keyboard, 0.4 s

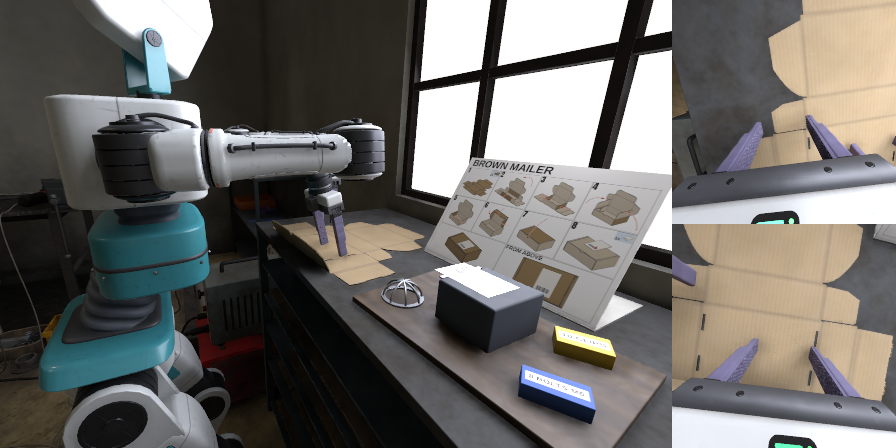R -5 307 832, 20 97 12, 52 0 -86, 95. L -29 284 1053, 4 100 -7, 52 -8 -85, 80. Base. Camera 324, 0 28 96, 100 -1 0

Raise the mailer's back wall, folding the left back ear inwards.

L> d1 f7 w1 x25
